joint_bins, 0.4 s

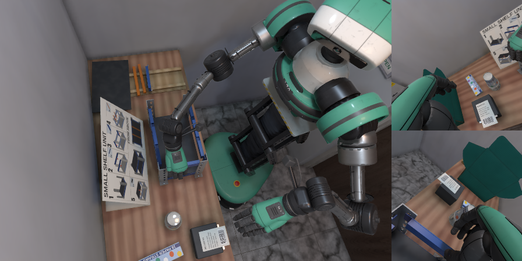R joints 60 0 -53 53 68 -74 -49, 528 84 222, 0 -7 -100, 6 100 -7, 26, tips 17 23 125, 22 64 125, 4 63 124, -12 60 120, -28 67 109. L joints 15 60 16 128 62 -100 25, 397 346 435, 0 0 -100, -100 0 0, 96, tips 15 12 123, 21 -106 124, 4 -106 125, -13 -107 122, -28 -104 102. Torso joints 436. Base. Camera 671 336 1228, -24 -34 -91, -93 36 10

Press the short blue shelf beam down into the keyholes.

129 121 145 98 140 149 106 71 128 130 128 128 129 128 128 129 128 128 131 128 128 128 128 127 128 129 128 128 128 128 255 128 128 128 128 128 128 128 128 128 128 128 128 128 128 128 128 128 128 128
